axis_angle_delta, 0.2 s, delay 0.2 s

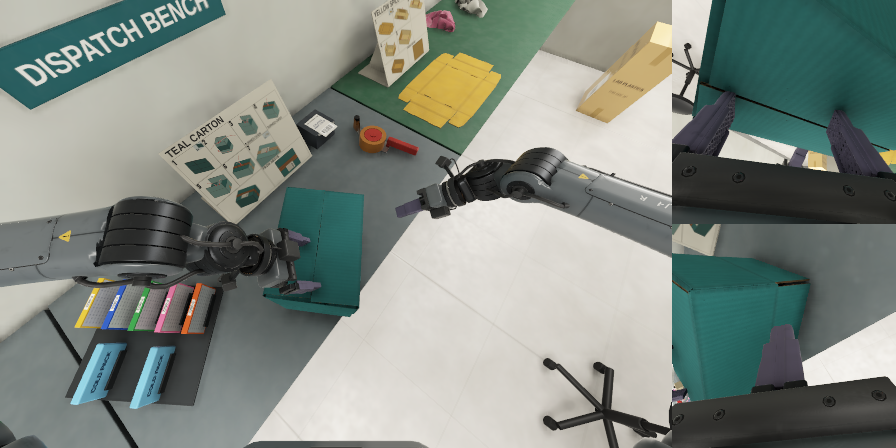R 520 -178 194, 4 69 -73, 27 -71 -65, 0. L 360 63 251, 14 -52 -84, 96 27 0, 94. Base. Head 0 64. Camera 222 0 733, 44 0 -90, 0 -100 0

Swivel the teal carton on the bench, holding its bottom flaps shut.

right position: 0.0 0.0 -3.3; gripper: 0.0
left position: 0.0 0.1 -0.6; rotation: 0.99 0.11 0.13 0.3; gripper: 9.4
base: 0.0 0.0 0.0
